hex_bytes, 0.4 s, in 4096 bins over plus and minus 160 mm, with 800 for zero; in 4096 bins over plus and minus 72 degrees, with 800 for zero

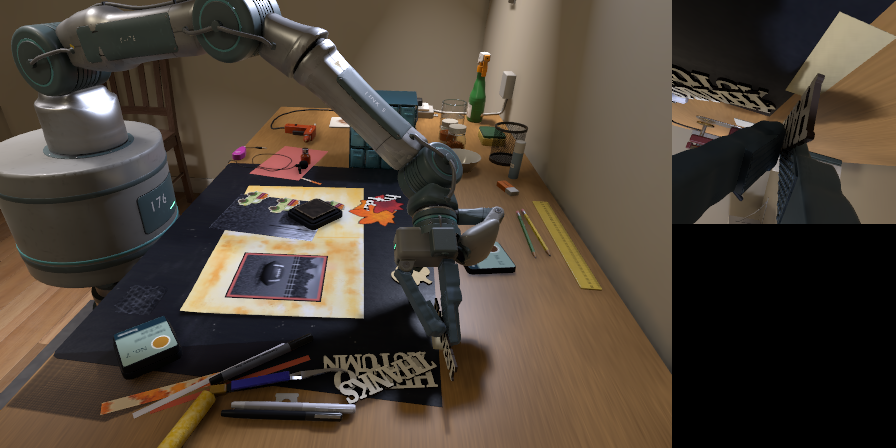R 143 406 405, -1 55 -83, 100 -1 -2, 2. Camera 1196, 0 51 86, 100 0 0

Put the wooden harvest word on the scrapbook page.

7C87FA7E4800800800FFF
